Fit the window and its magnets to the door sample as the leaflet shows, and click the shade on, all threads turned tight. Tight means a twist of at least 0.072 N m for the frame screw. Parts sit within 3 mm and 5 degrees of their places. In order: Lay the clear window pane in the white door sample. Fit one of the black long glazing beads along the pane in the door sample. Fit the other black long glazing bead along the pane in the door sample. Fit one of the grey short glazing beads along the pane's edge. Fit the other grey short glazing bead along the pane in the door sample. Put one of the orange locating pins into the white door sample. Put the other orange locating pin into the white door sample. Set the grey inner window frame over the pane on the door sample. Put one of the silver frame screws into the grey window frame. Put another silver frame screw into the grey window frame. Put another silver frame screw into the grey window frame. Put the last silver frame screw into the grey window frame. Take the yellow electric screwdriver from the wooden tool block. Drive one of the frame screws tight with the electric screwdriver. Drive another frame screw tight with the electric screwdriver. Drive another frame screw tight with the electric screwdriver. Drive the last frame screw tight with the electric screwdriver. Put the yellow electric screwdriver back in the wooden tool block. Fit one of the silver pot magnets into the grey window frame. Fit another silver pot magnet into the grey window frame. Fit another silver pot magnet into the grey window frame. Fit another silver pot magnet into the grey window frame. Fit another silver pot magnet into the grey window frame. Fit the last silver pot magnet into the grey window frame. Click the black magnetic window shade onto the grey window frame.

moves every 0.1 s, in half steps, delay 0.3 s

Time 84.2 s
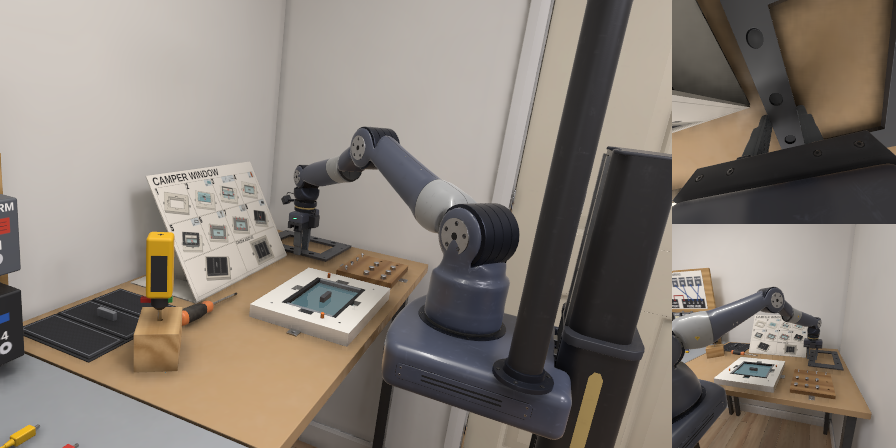C515 R488619606500600499541501591038e528528540

R583474464
R595488458
R597494457502498499500
R591496459502492499500
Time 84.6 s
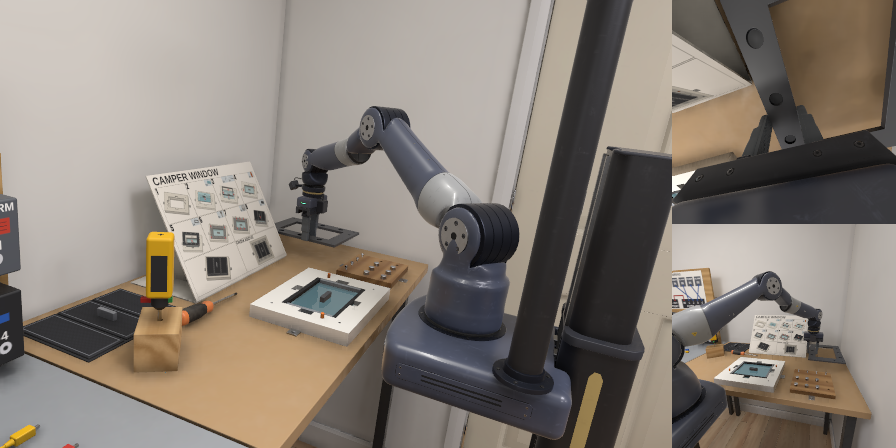C515 R495607603500600499541501591038e533514536

R574496464500486500500
R550496466499480498500
R532498457501472497500
R522498445502466499500
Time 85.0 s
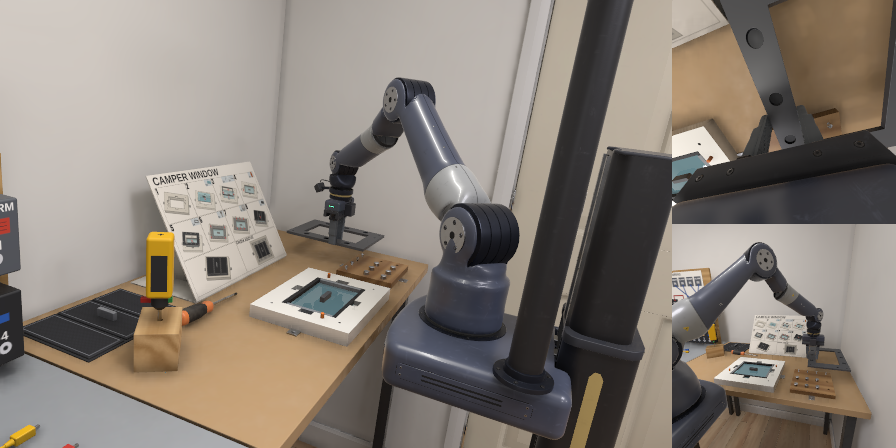C515 R516606594500600500539500592038e544499531

R516498437500462500500
R509496433500462500500
R508498431500464500500
R507498428500462500500
